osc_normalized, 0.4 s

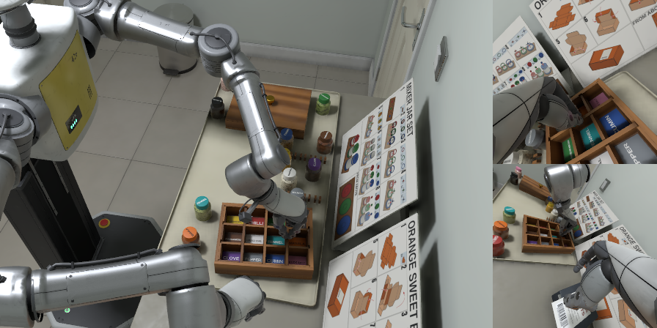R 615 -444 193, -1 0 -100, 57 82 -1, 32, tips 13 17 134, 16 84 135, 7 47 80, -11 44 72. L 693 -160 65, 0 0 -100, -100 -8 0, 0, tips 17 -44 135, 19 -56 136, 7 -47 74, -11 -44 66. Base. Camera 694 -827 1099, -11 64 -76, 99 16 0

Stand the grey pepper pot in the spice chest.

[-0.003, 0.002, 0.003, 0.000, 0.000, 0.000, 0.39, 0.000, 0.000, 0.000, 0.000, 0.000, 0.000, 0.000, 0.000, 0.000, 0.000, 0.000, 0.000, 0.046, 0.453, 0.164, -0.001, -0.053, -0.001, 0.34, -0.023, 0.178, 0.006, -0.013, -0.180, 0.008, 0.000, 0.000, 0.023, 0.000, 0.003, 0.021, 0.000, 0.000, 0.000]
